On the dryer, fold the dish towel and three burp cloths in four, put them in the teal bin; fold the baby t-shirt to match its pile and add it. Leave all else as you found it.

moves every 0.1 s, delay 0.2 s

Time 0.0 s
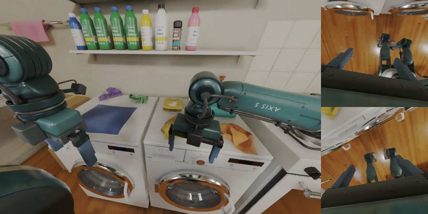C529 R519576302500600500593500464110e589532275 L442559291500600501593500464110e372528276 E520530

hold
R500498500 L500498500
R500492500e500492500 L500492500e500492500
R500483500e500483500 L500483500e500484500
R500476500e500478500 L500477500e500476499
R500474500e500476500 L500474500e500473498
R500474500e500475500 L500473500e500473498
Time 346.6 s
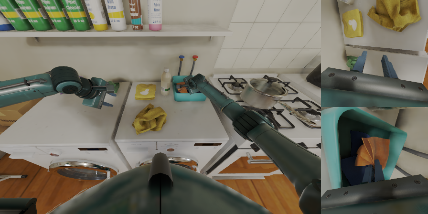C544 R544613408501569572459434563004e571573298 L438585346517582555476558422040e370537270 E500545

R505503497498506506500
R505503498498506506500
R505503498498506506500
R505503498498506506500
R506502498498506506500
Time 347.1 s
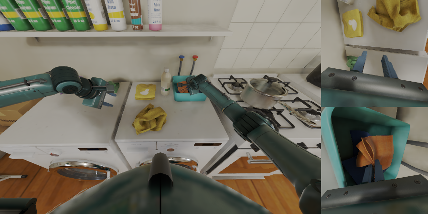C544 R547615407501571570473432569004e572574298 L438585346517582555476558422040e370537270 E500545

R506502498498507506500
R505502498498507506500
R505502498498506506500
R504502499499505505500
hold
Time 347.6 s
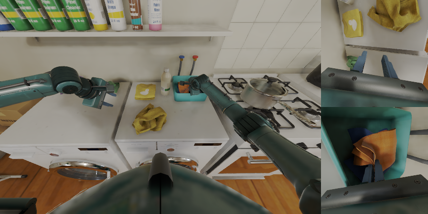C544 R550616406501574568489433573004e572575297 L438585346517582555476558422040e370537270 E500545

hold
hold
hold
R500499501500500500510
R500497501500500500516
R500496502
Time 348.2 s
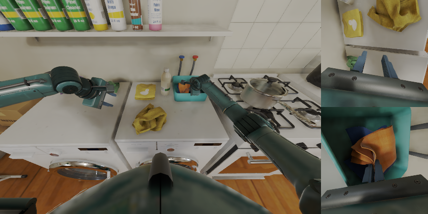C544 R551617406501574567495433574004e572575297 L438585346517582555476558422040e370537270 E500545

R500496501
R499494497498500501500
R500491493497501501500
R500489491497501501500
R500490490497501502500
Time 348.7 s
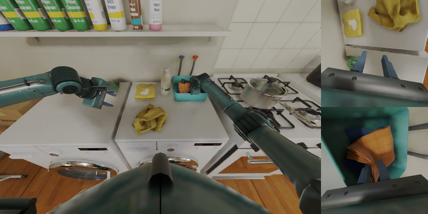C544 R550615406500575566496434575020e573574297 L438585346517582555476558422040e370537270 E500545

R500490491496502502500
R500487491496502501510
R499473490
R498459488500500500511
R496458481502500500500
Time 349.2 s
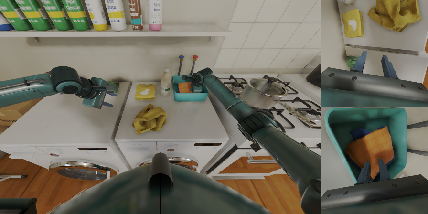C544 R550609401500579562500438579026e576574297 L438585346517582555476558422040e370537270 E500545

R494464474503500500507
R494469471504499500500
R494471472504499500500
R496482482503500500500
hold
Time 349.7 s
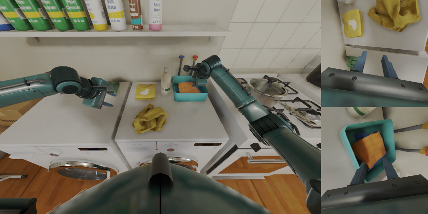C544 R548589390500576565500435576044e584573294 L438585346517582555476558422040e370537270 E500545

hold
hold
hold
B499503500
B499507500
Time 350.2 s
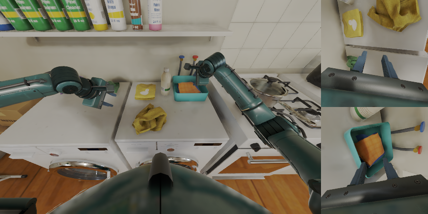C544 R547584386500574567500433574044e586573292 L438585346517582555476558422040e370537270 E500545

B498512500
B497516501
B496520501
B495524501
B494528500
